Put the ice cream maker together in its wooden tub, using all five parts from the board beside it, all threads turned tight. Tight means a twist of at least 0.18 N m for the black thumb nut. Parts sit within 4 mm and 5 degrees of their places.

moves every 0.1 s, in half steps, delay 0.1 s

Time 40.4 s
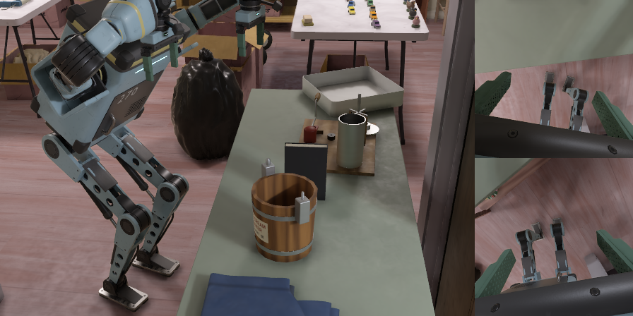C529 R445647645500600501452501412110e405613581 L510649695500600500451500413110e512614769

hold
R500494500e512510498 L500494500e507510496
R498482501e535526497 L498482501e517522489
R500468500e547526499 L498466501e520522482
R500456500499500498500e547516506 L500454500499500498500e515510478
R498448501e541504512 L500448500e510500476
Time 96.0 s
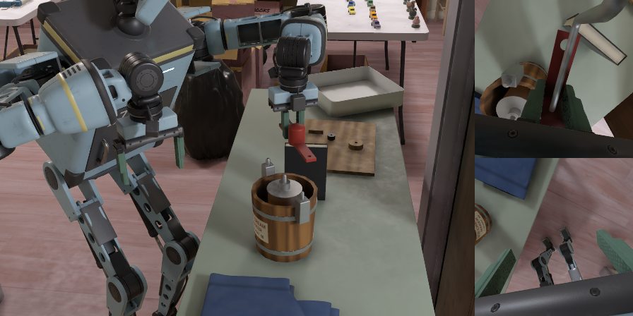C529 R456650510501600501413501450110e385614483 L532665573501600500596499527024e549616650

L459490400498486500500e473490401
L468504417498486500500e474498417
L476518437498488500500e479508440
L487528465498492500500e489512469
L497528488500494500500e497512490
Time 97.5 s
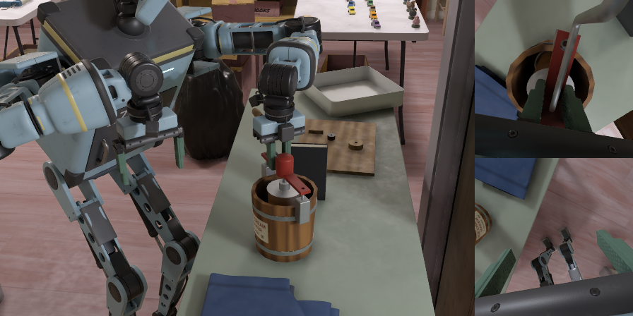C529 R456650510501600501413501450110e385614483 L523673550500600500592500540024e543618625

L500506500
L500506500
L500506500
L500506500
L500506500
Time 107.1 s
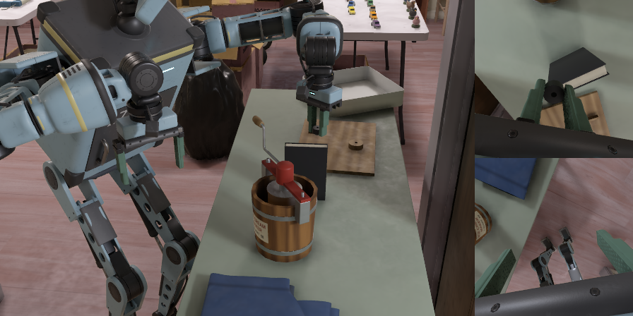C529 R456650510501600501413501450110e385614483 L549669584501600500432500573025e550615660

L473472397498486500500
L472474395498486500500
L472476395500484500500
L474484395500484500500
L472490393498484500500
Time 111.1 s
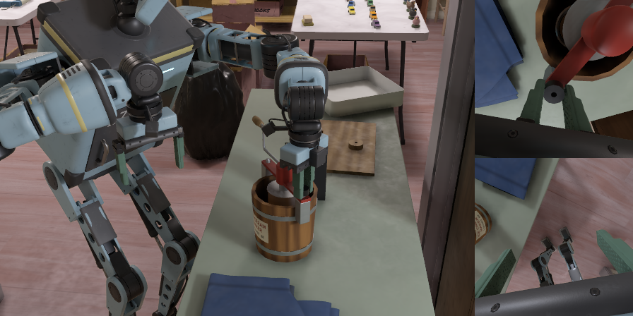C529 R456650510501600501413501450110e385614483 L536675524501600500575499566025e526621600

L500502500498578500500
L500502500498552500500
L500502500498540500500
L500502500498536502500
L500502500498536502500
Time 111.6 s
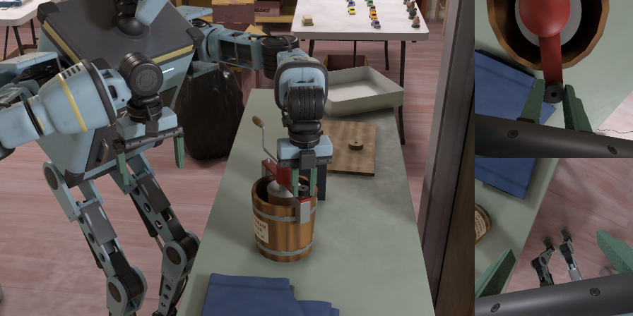C529 R456650510501600501413501450110e385614483 L536675524501600500600499506025e526622600

L500502500498540500500
L500502500498566502500
L500502500498592502500
L500502500498604502500
L500502500498608502500
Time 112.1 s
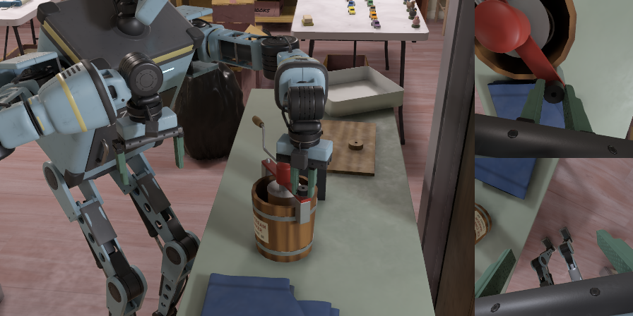C529 R456650510501600501413501450110e385614483 L536675524501600500588499452025e526622600

L500502500498610502500
L500502500498604502500e502498500
L500502500498580502500
L500502500498552502500
L500502500498538502500
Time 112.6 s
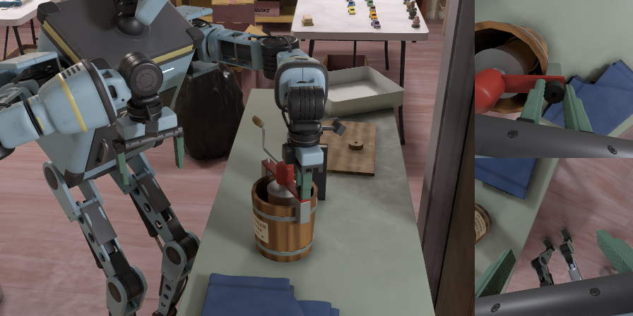C529 R456650510501600501413501450110e385614483 L536675524501600500515500401025e526622600

L500502500498536502500
L500502500498536502500
L500502500498542502500
L500502500498566502500
L500502500498592502500
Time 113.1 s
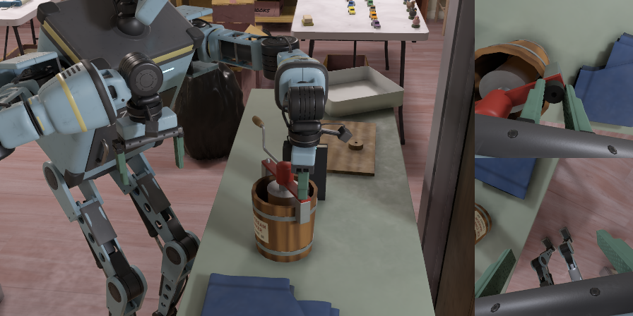C529 R456650510501600501413501450110e385614483 L536675524501600500479500402025e526622600

L500502500498606502500
L500502500498606502500
L500500500498592502500
L500500500498570502500
L500500500498540502500
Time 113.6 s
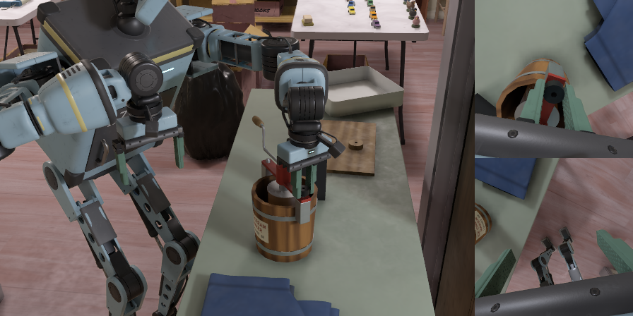C529 R456650510501600501413501450110e385614483 L536675524501600500411501455025e526623600

hold
hold
L500500500500500502512
hold
hold
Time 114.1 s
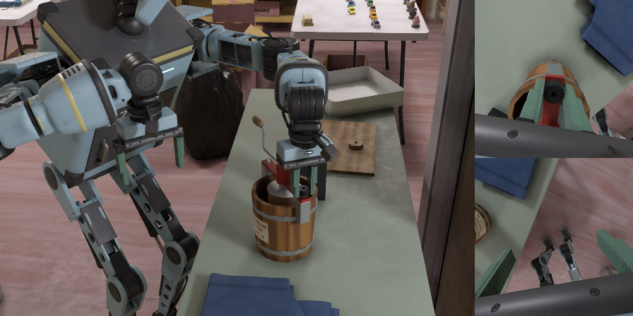C529 R456650510501600501413501450110e385614483 L536675524501600501404501471032e526623600

hold
L500500500498494500500
L500500500500472500500
L500500500500446500500
L498500500500420500500
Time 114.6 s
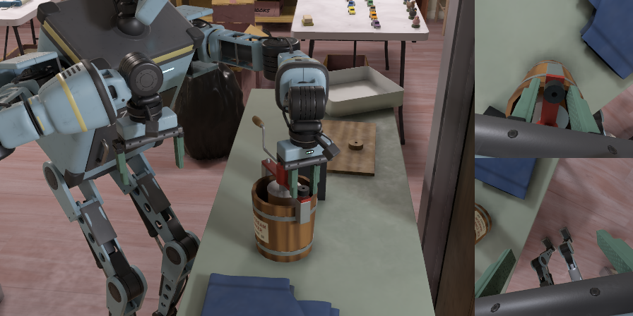C529 R456650510501600501413501450110e385614483 L536675524500600500407500463037e527623600

L500500500500400500500
L500500500500394500500
L500500500502392502500
L500500500502390502500
L498500498500390500500
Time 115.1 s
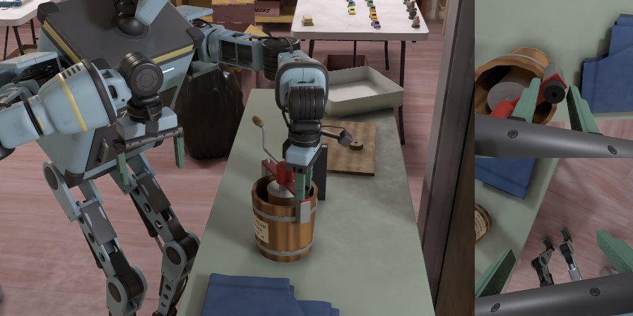C529 R456650510501600501413501450110e385614483 L536675524500600500470500405037e527623600

L500500500500390500500e502492500
L500500500500392500500
L500500500500392500500
L500502500500392502500
L500500500500392502500
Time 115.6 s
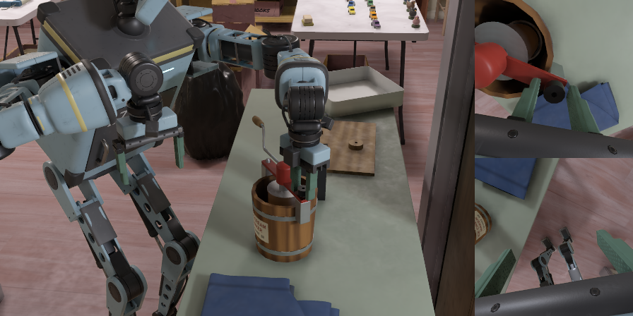C529 R456650510501600501413501450110e385614483 L536675524500600499565499424037e527622600

L500500500500390500500
L500500500502390500500
L500500500502390502500
L500500500500392500500
L500500500500392500500
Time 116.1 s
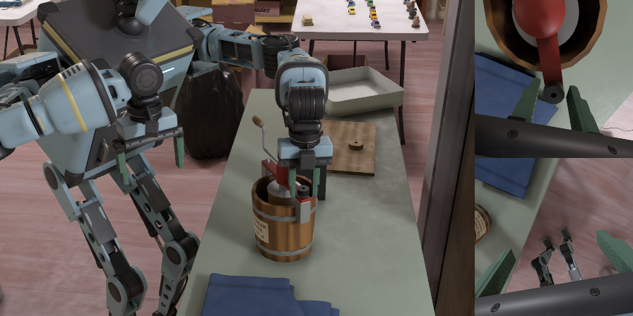C529 R456650510501600501413501450110e385614483 L536675524500600499599500515037e527622600

L500500500500390500500
L500500500500390500500
L500500500500392500500
L500500500502392502500
L500500500502390502500
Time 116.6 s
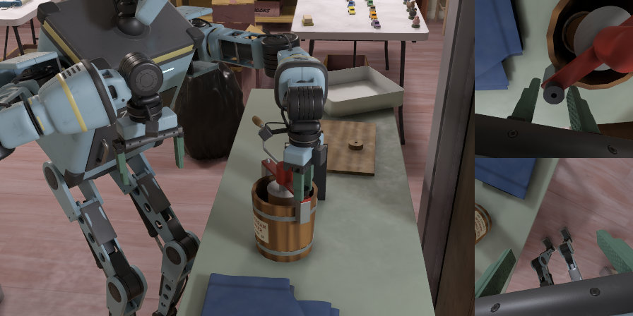C529 R456650510501600501413501450110e385614483 L536675524501600499539500592037e527621601

L500500500500392500500
L500500500500392500500e500490502
L500500500500392500500
L500498500500392500500
L500500500500394502500
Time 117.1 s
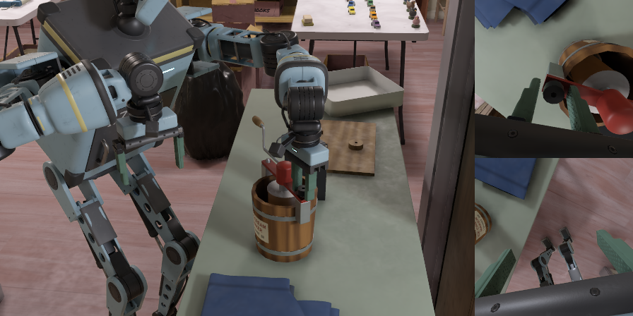C529 R456650510501600501413501450110e385614483 L536675524501600499443501582037e527620600

L500500500502410502500
L500500500502430500500
L500500500500462500500
L500500500500486500500
hold
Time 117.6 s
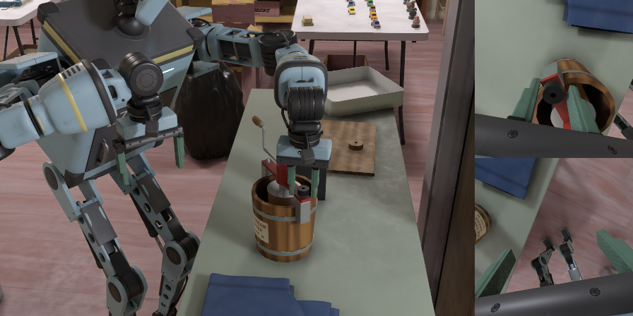C529 R456650510501600501413501450110e385614483 L536675524501600500403501524037e526619600

L500500500500500500463
hold
hold
hold
L500500500500506500500
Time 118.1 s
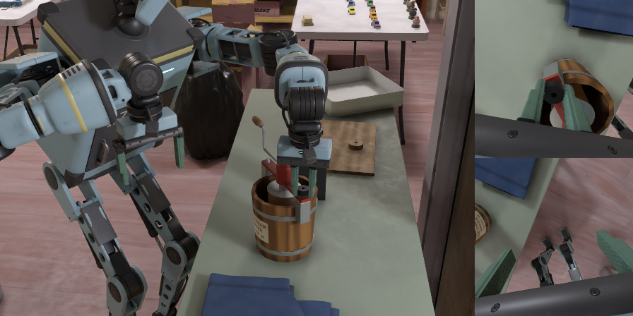C529 R456650510501600501413501450110e385614483 L536675524501600500403501522024e526619600

L500500500500528500500
L500500500500554500500
L500500500498580500500
L500500500498600500500
L500500500498608500500
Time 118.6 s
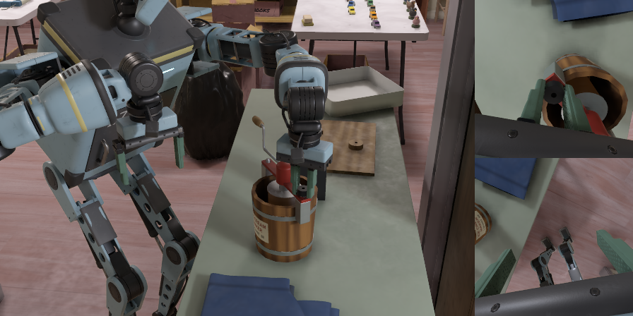C529 R456650510501600501413501450110e385614483 L536675524501600500417501556024e526620600

L500500500498608500500
L500500500498608500500
L500500500498608500500
L500500500498608500500
L500500500498608500500
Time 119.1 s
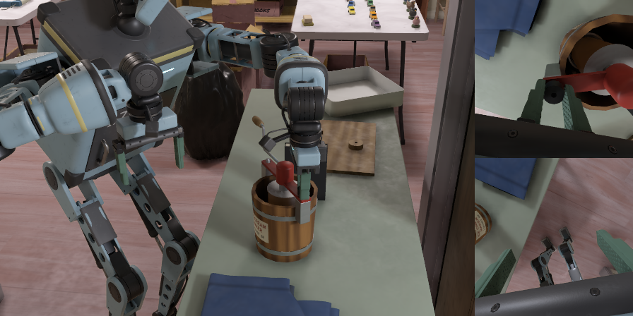C529 R456650510501600501413501450110e385614483 L536675524501600500504500600024e526621600

L500500500498610500500
L500500500498610500500
L500500500498610500500
L500500500498608502500
L500500500498608502500
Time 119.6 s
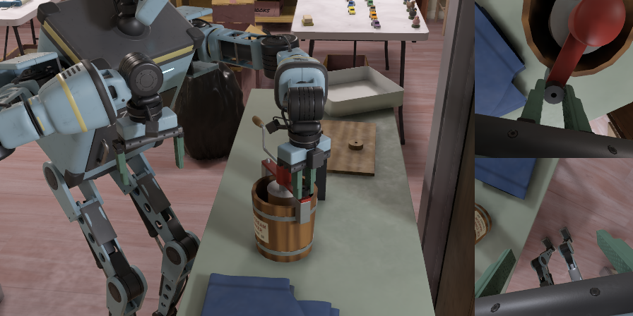C529 R456650510501600501413501450110e385614483 L536675524501600500587499549024e527621600

L500500500498610502500
L498500500498608502500
L498500500498608502500
L498500500498608502500
L498500500498608502500
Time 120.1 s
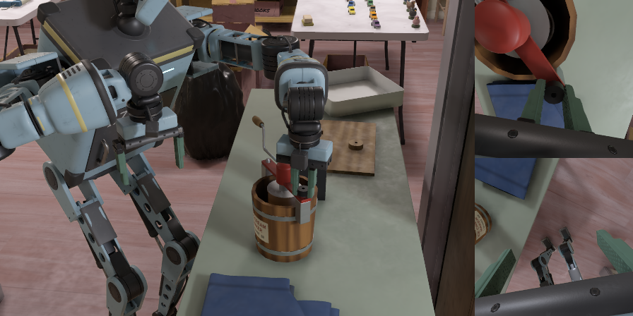C529 R456650510501600501413501450110e385614483 L536675524501600500588499453024e527622600

L498500500498608502500
L498500500498610502500
L498500500498610502500
L498500500500608502500
L498500500500610502500
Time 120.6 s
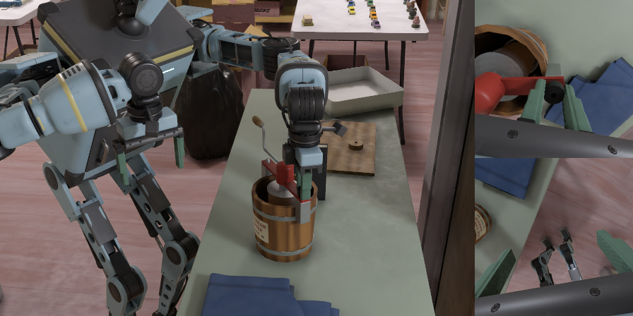C529 R456650510501600501413501450110e385614483 L536675524501600500506500400024e527623600

L498500500500608502500
L498500500500608502500e498494500
L498500500500606502500
L500500500500592500500
L500500500500570500500
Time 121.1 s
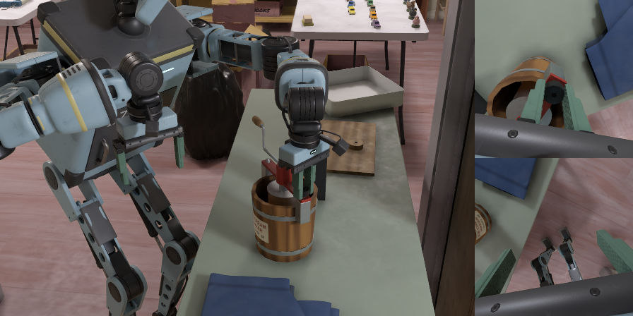C529 R456650510501600501413501450110e385614483 L536675524501600500419501442024e526622600

L500500500500538500500
L500500500500514500500
hold
hold
L500500500500500500513
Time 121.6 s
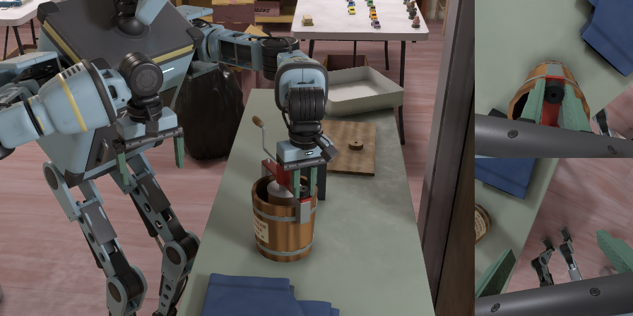C529 R456650510501600501413501450110e385614483 L536675524501600500404501471024e526623600

hold
hold
hold
L500500500500494500500
L500500500500472502500
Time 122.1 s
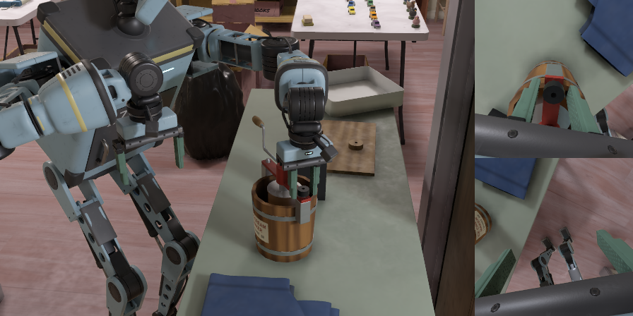C529 R456650510501600501413501450110e385614483 L536675524501600500404501472037e526623600

L500500500500446502500
L500500502500420500500
L500500500500400500500
L500500500500392500500
L498500500500390500500
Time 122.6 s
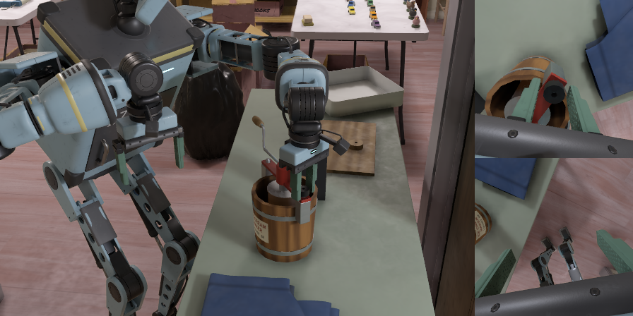C529 R456650510501600501413501450110e385614483 L536675524500600500435500424037e527623600

L500500500500392502500
L500500500500392502500
L500500500502390502500
L500500500502390500500
L500500500500392500500
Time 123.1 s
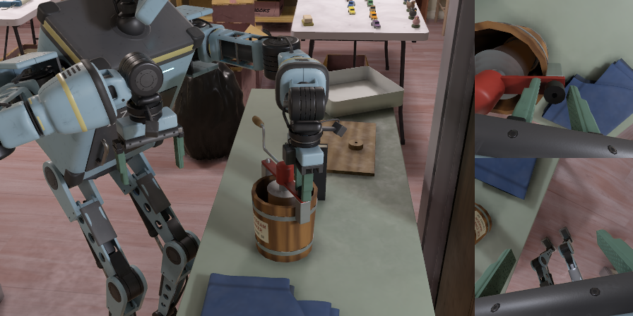C529 R456650510501600501413501450110e385614483 L536675524500600499530499405037e527623600

L500500500500390500500
L500500500500390500500
L500500498500390500500
L500500500500392502500
L500500500500392502500
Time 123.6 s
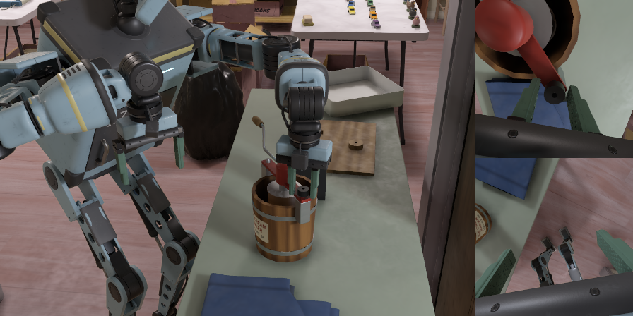C529 R456650510501600501413501450110e385614483 L536675524501600499597499475037e527622601

L500500500502392500500
L500500500502392500500e496490498
L500500500500390500500
L500500500500390500500
L500500500500392502500
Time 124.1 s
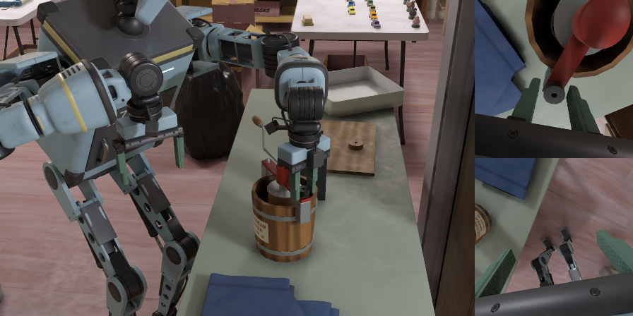C529 R456650510501600501413501450110e385614483 L536675524501600499572500569037e527621601

L500500500500392502500
L500500500502390500500
L500500500502392500500
L500500500500392500500
L500500500500392500500
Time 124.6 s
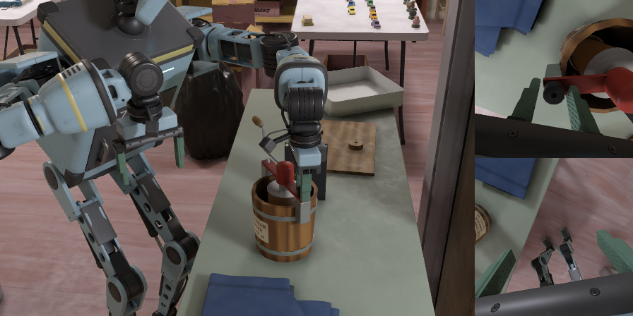C529 R456650510501600501413501450110e385614483 L536675524501600500479500598037e526620600

L500500500500392502500
L500500500500394502500
L500500500500410500500
L500500500502432500500
L500500500500460500500
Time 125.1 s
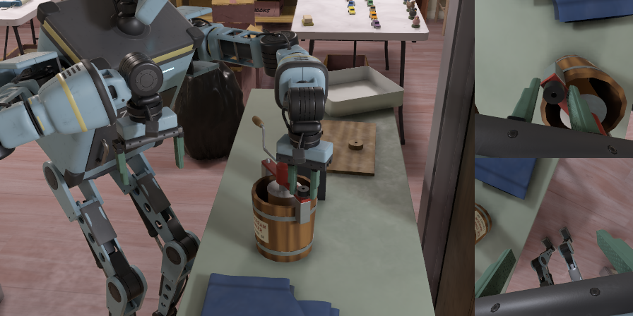C529 R456650510501600501413501450110e385614483 L536675524501600499408501539037e526620600

hold
hold
L500500502500502502463
hold
L498500500502500500500
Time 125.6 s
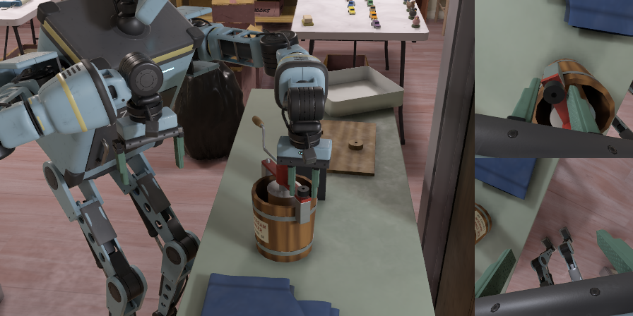C529 R456650510501600501413501450110e385614483 L536675524501600499403501523036e527620600

hold
L498500498500504500500
L498500500500528500500
L500500500500556498500
L498500500500580498500
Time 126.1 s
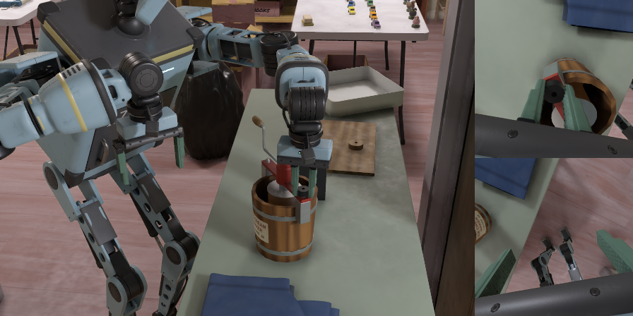C529 R456650510501600501413501450110e385614483 L536675524500600500405500531024e527620600

L498500498500598498500
L498500498498608498500
L498500500498610498500
L498500500498610498500
L500500500498610498500
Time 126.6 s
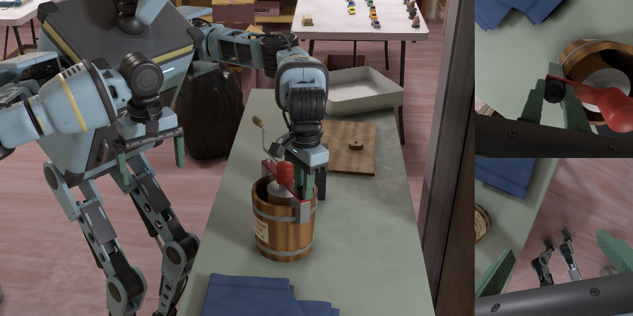C529 R456650510501600501413501450110e385614483 L536675524500600500463500593024e526621600

L500500500496608500500
L500500500496610500500
L500500500496610500500
L500500500496608500500
L500500502496608500500
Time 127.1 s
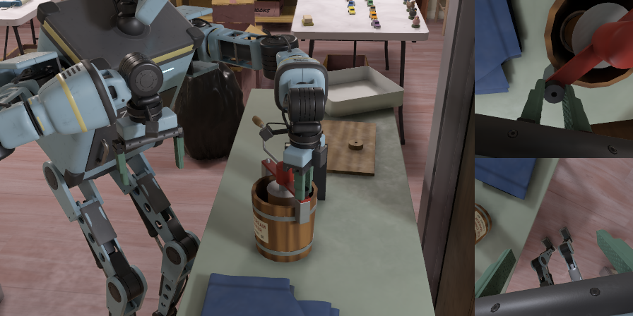C529 R456650510501600501413501450110e385614483 L536675524501600501560499580024e526622600

L500500502496610502500
L500502502496610502500
L500502502496610502500
L500502502498610502500
L500500502498608502500
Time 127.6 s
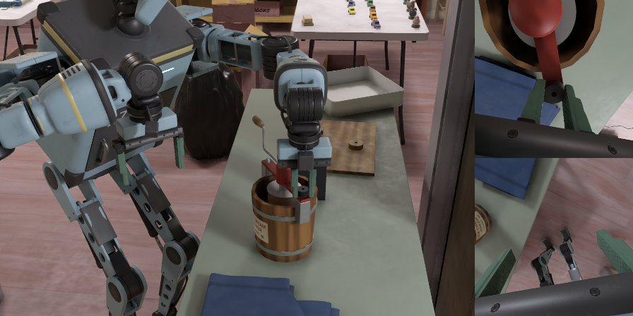C529 R456650510501600501413501450110e385614483 L536675524502600500600498491024e526622600

L502500502498608502500
L502500502498610502500
L502500502500610502500
L502500502500608502500
L502500502500608502500
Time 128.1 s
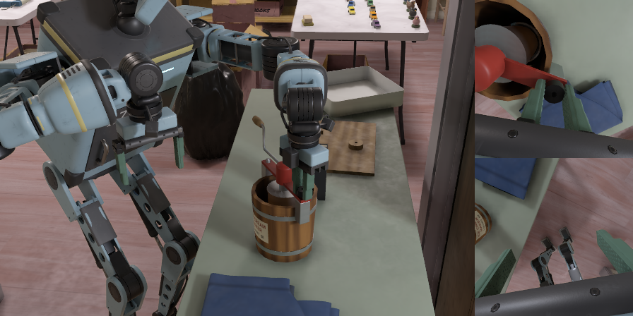C529 R456650510501600501413501450110e385614483 L535676524501600499545499411024e527623600

L502500502500608502500
L502500502500608502500
L502500500500610502500
L502500500500608500500
L502500500500606500500
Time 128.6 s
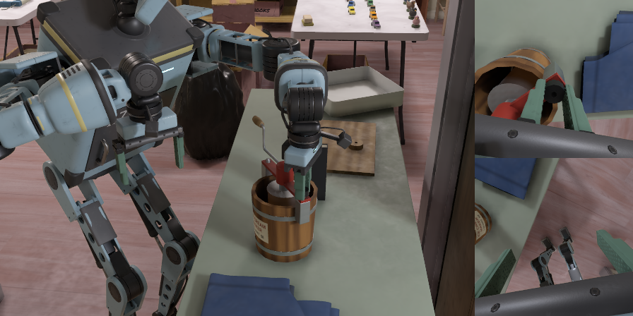C529 R456650510501600501413501450110e385614483 L535676524501600499448500415024e527624600

L502500500500590500500
L502500500500570500500
L502500500500540500500
hold
hold
